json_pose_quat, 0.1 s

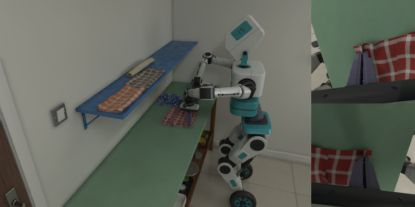R 395 -50 14, -1 0 -100, -99 10 1, 3. L 419 189 14, -1 0 -100, 99 -11 -1, 3. Base. Camera 207 1810 999, 25 -86 -44, -96 -26 -4
{"right": {"position": [0.395, -0.050, 0.014], "rotation": [0.001, 0.670, -0.742, -0.003], "gripper": 0.003}, "left": {"position": [0.419, 0.189, 0.014], "rotation": [0.005, -0.744, -0.668, 0.004], "gripper": 0.003}, "base": [0.000, 0.000, 0.000]}

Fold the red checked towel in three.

{"right": {"position": [0.400, -0.051, 0.027], "rotation": [0.001, 0.667, -0.745, 0.001], "gripper": 0.005}, "left": {"position": [0.425, 0.189, 0.028], "rotation": [-0.003, -0.744, -0.668, 0.001], "gripper": 0.005}}
